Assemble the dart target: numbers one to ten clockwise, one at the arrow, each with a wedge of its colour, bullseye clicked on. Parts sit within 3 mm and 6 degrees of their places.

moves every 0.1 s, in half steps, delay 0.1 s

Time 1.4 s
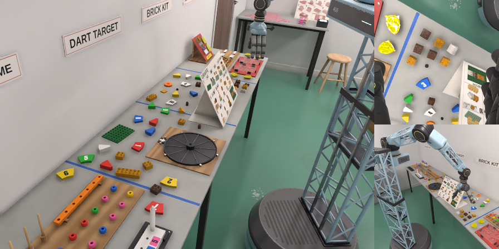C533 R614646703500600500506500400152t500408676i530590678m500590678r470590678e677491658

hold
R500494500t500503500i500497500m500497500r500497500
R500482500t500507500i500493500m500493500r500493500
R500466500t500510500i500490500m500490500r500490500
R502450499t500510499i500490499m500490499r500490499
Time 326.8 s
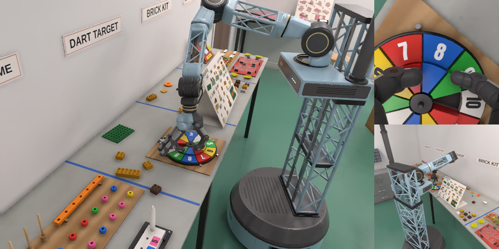C533 R513699510505597478403500475040t500467658i530624658m500531661r470622660e534571620

R488452558503540500500i500503497
R487466587506558501500i500503497m500500499
R481482603507570500500i500505496
R481492603507572500500i500503497
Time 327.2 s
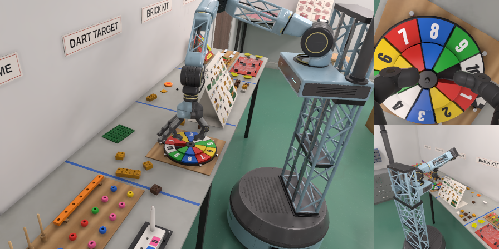C533 R511690521499598480400499500047t500464658i530621661m500534661r470624657e539558627

R480498604508574497500e532452536
R481500603508574497500i500504496e528460532
R478500605508574497500i500503497
R478500605508572497500i500503497
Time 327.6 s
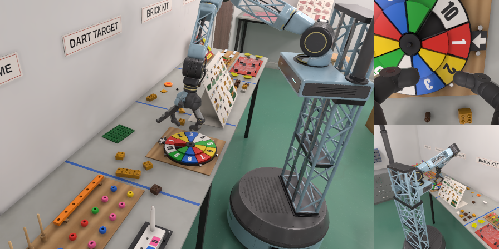C533 R507689542491599487413499550046t500464658i530620661m500534660r470625657e546548634

R480500604506572495500i500503497
R478500605505572494500i500503497
R478500605505572494500i500503497
R478500605505574494500i500506494
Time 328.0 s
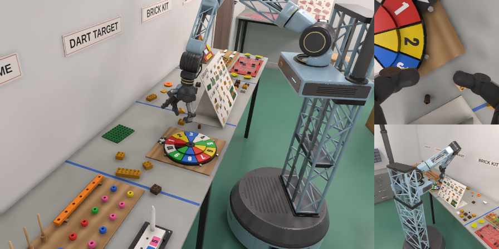C533 R503689564490599496449498586046t500464658i530618662m500534660r470625657e552542640

R477498604502574493500
R477500604502572493500
R476500607502572493500
R479500607501572492500
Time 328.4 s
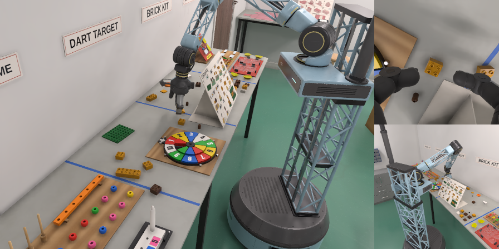C533 R498689585494600502499498600046t500464658i530619662m500534660r470625657e557539646

R481500613500572493500
R484500623500570493500
R491500630498564494500
R499500630498558494500
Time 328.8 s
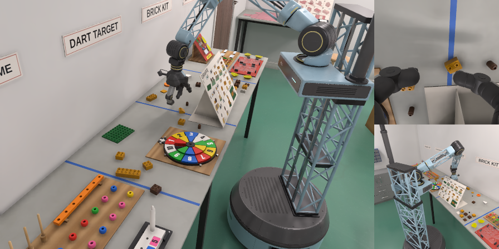C533 R495689608501600503548497588046t500464658i530619662m500534660r470625657e562539654

R507500631498550497500
R511500631499544498500
R520500632499536498500
R524498631499530498500
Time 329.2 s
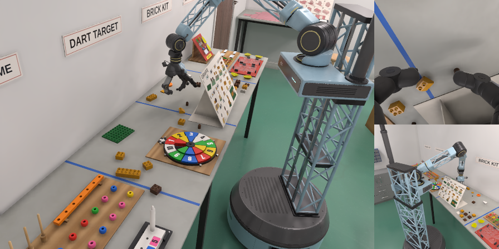C533 R496689635504600500577497564046t500464658i530619662m500534660r470625657e571541666

R526500630499528498500
R526500630499528498500
R527500629499526498500
R527498629499526498500
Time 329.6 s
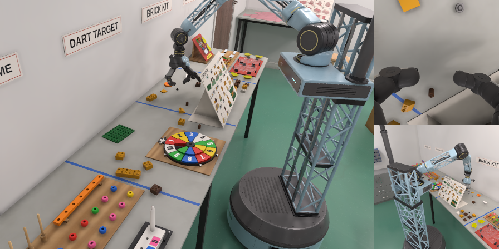C533 R501689661505600498588496547046t500464658i530619662m500534660r470625657e582543677

R526498630499526498500
R526500630499528498500
R526502630499528498500
R526500630497528500500
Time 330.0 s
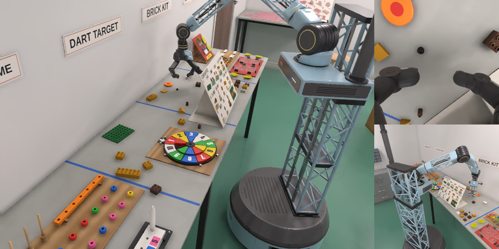C533 R507688687506600495596496529046t500464658i530619662m500534660r470625657e593547686

R527502629497526500500
R527502629498526501500
R527510624500526500500
R525516618500526500500
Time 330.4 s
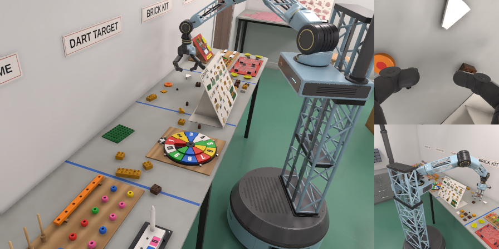C533 R513689713505600492599496511046t500464658i530619662m500534660r470625657e601554694

R520536595499520498500
R512548563500514500500
R506550528
R500538510
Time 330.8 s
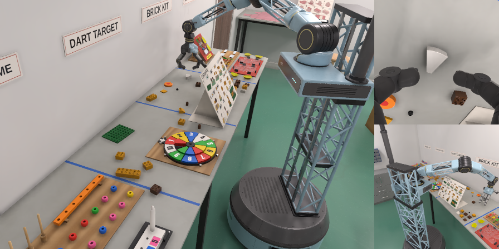C533 R517695733504599490600495496046t500464658i530619662m500534660r470625657e603566698

R500522500
R499508498
hold
hold
